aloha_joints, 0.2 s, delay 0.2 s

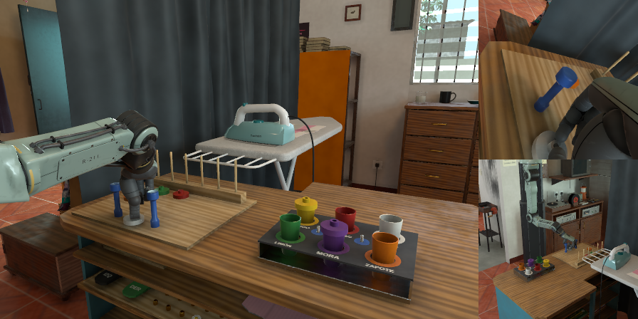R joints -35 -8 103 29 -69 -49, 352 317 27, 0 3 -100, 18 98 3, 1, tips 22 39 128, 25 67 131, 8 52 86, -14 48 76. Torso joints 710. Base. Camera 251 -484 349, 42 87 -23, 90 -44 -1
[-0.603, -0.135, 1.803, 0.500, -1.199, -0.858, 0.01, 0.022, 0.039, 0.128, 0.025, 0.067, 0.131, 0.008, 0.052, 0.086, -0.014, 0.048, 0.076, 0.710, 0.000, 0.000, 0.000]

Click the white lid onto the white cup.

[-0.617, -0.147, 2.010, 0.411, -1.318, -0.648, 0.00, 0.023, 0.044, 0.127, 0.026, 0.062, 0.129, 0.008, 0.052, 0.080, -0.014, 0.049, 0.072, 0.710, 0.000, 0.000, 0.000]
